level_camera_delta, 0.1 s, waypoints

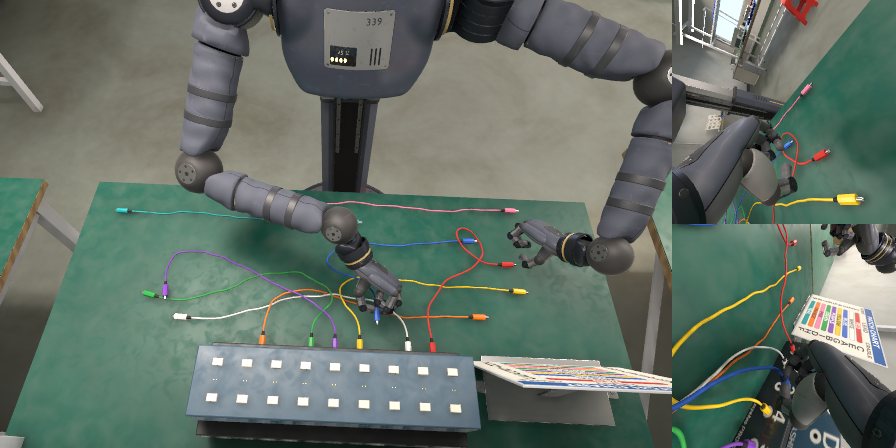R 100 886 272, -11 73 -68, 99 9 -6, 1, tips 15 36 106, 19 59 109, 6 45 63, -11 43 56, -22 42 51. L 424 879 419, -41 91 -7, 17 0 -99, 10, tips 18 -29 106, 18 -65 108, 6 -43 74, -10 -41 65, -22 -39 59. Base. Camera 1760, 2 87 49, 100 -2 0

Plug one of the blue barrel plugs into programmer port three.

R519504489500498499499t506521486i504479484m500500500r501499500l500500499 L499501500500500500501t500500500i501500500m500500500r500500499l501500500 B500500500
